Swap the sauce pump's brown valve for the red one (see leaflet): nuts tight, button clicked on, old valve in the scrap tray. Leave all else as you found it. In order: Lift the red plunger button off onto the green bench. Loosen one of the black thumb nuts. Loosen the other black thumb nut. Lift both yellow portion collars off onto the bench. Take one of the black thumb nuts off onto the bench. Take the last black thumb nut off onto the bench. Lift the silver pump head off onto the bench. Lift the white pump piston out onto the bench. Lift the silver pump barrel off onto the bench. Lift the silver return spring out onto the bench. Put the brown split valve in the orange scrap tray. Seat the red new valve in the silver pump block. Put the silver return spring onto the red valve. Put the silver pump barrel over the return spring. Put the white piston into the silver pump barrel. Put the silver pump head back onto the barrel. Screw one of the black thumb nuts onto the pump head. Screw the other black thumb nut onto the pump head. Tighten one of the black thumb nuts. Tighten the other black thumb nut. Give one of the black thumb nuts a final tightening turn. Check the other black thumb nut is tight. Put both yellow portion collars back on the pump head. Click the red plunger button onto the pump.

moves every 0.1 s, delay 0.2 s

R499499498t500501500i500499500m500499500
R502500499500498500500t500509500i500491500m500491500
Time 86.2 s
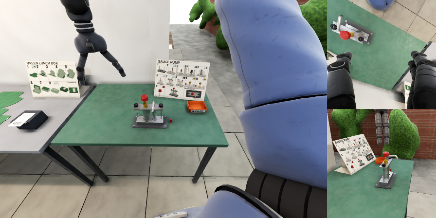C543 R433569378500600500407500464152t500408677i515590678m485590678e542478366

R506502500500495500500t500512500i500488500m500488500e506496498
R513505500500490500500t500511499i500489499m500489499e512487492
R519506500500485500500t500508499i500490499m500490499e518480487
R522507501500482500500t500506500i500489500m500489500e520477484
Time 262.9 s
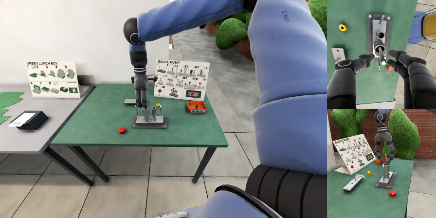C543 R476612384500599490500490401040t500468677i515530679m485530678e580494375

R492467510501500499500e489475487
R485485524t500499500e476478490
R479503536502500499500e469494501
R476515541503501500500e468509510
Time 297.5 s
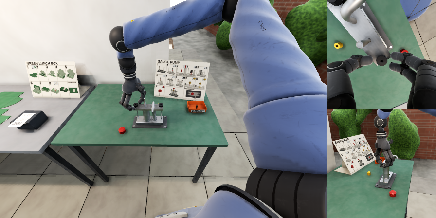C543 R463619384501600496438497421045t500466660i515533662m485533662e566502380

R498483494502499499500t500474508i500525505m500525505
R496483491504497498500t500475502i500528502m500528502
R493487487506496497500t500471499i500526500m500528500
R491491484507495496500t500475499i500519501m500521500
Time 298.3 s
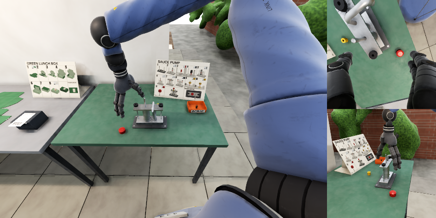C543 R459610377507599509446511417152t500408677i515588678m485590678e556486373

R492504485506495497500e475494494
R493506486506496497500
R495509488505497498500
R496510491503498499500
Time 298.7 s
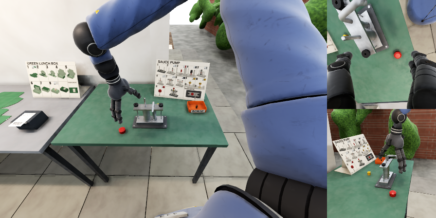C543 R456612371511598519453522414152t500408677i515591678m485591678e544479367

R498508496501499499500
R499505498
R499503498
R499501498
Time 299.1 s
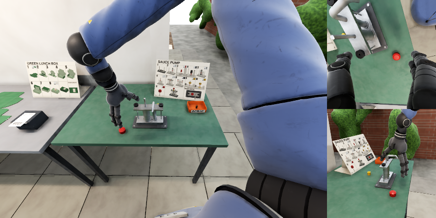C543 R455616368512597523456526414152t500408677i515591678m485591678e538479367

hold
hold
hold
R502508490
R503515481
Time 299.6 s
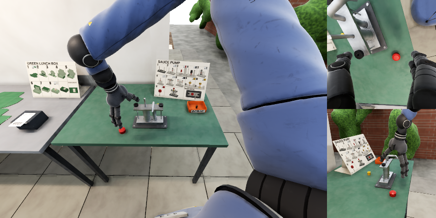C543 R455616368512597523456526414152t500408677i515591678m485591678e537480367

R499511480
R494505482t500506502e489502499
R488503488t500509504
R482502495t500512506
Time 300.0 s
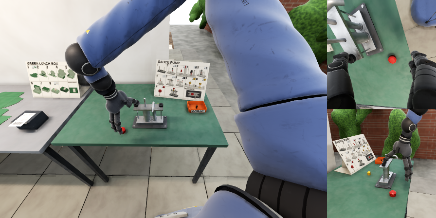C543 R455621361513596524456527414152t500400673i515591678m485591678e533482367

R483501505t500513506
R487502513498499501500t500515507
R497502516t500515506
R506502516t500515506
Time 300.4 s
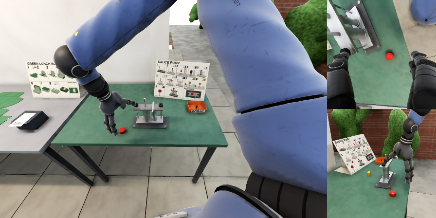C543 R449621362513596525455528415152t500402674i515591678m485591678e526482366

R513503511t500515506
R517504503e526505509
R516505493e523504507
R513505486t500512505e518505507
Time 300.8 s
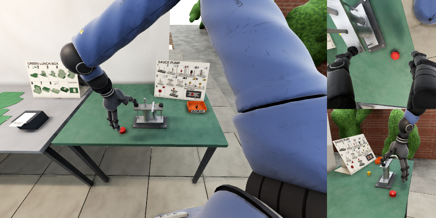C543 R452620367514595526456530415152t500407676i515591678m485591678e529482367

R504504482t500513505
R495504482
R487504487t500515506
R483503494
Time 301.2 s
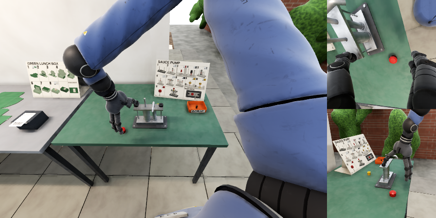C543 R455620362513595527457530415152t500406676i515591678m485591678e531480366

R484503504
R488503512t500516506
R498504518t500511503e514508509
R506505518t500509502
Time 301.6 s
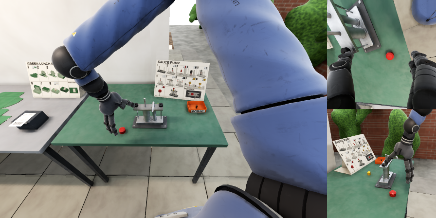C543 R449620362514595526456530415152t500412678i515591678m485591678e525481366

R515506512t500506502
R521507505t500502501
R523508496t500499500
R517507487t500501501
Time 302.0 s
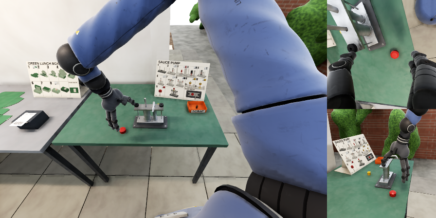C543 R451619367514595528458532415152t500417679i515591678m485591678e528481366

R506505482t500505502
R495504482
R486503487e496506503
R483502495t500512505
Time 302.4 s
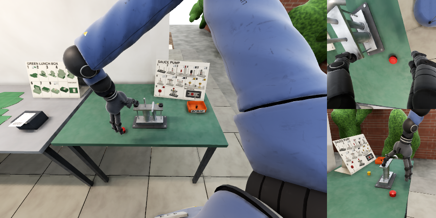C543 R455621362513595527458530414152t500404675i515591678m485591678e531481366

R484502504t500514506
R488502512t500514506
R496503516t500515506
R505504516t500514505
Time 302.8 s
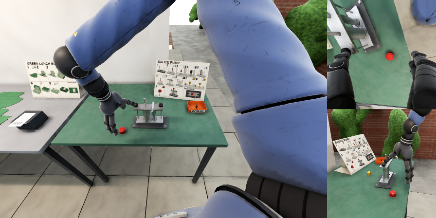C543 R449621362513596526456529415152t500404675i515591678m485591678e526481366

R514504511
R519505503
R518505493e524505508
R513504485e518504506
